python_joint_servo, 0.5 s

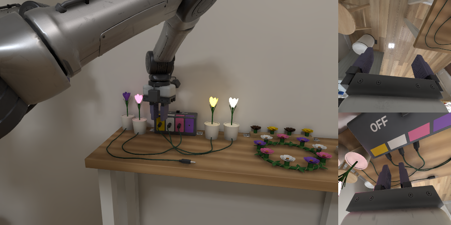R joints -53 140 29 94 121 -58 42, 553 -349 82, 0 0 -100, -22 -97 0, 22. L joints 103 12 -85 98 104 -96 87, 448 -38 211, 0 0 -100, 0 -100 0, 94. Torso joints 198. Base. Camera -182 -515 310, 95 17 -28, 18 -98 0
right.servo_j([-0.918, 2.437, 0.511, 1.632, 2.110, -1.015, 0.727])
right.gripper.move(0.022)
left.servo_j([1.800, 0.213, -1.482, 1.717, 1.814, -1.671, 1.526])
left.gripper.move(0.094)
torso.move(0.198)
base.move(0.000, 0.000, 0.000)

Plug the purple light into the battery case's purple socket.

right.servo_j([-0.613, 2.278, 0.227, 1.918, 2.026, -0.953, 1.527])
